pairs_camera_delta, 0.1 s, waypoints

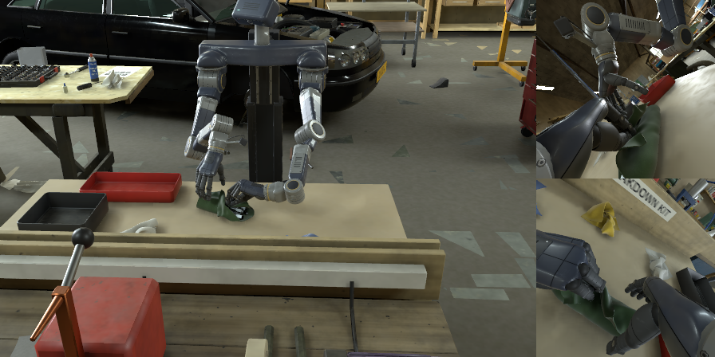R -191 41 1903, 6 86 51, -45 48 -75, 92, tips 15 -7 124, 21 100 125, 4 100 125, -13 101 121, -27 97 106. L -130 83 1877, -72 61 33, 67 74 7, 0, tips 13 -41 125, 25 -46 124, 6 -52 126, -10 -43 56, -22 -42 51. Base. Camera 1744, -1 -90 -43

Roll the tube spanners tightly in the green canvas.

R: position x=+0 y=+10 z=+3 rotation rx=-1.5 ry=-0.4 rz=+0.8 grip=+1 thumb thumb_x=+0 thumb_y=+0 thumb_z=+0 index index_x=+0 index_y=+0 index_z=+0 middle middle_x=+0 middle_y=+0 middle_z=+0 ring ring_x=+0 ring_y=+0 ring_z=+0 little little_x=-1 little_y=+3 little_z=-2 | L: position x=+0 y=+0 z=+1 rotation rx=+0.0 ry=+0.1 rz=-0.3 thumb thumb_x=+5 thumb_y=-31 thumb_z=-15 index index_x=-5 index_y=+10 index_z=-5 middle middle_x=-2 middle_y=+16 middle_z=-9 ring ring_x=+0 ring_y=+0 ring_z=+0 little little_x=+0 little_y=+0 little_z=+0 | base forward=+0 left=+0 turn_left=+0.0
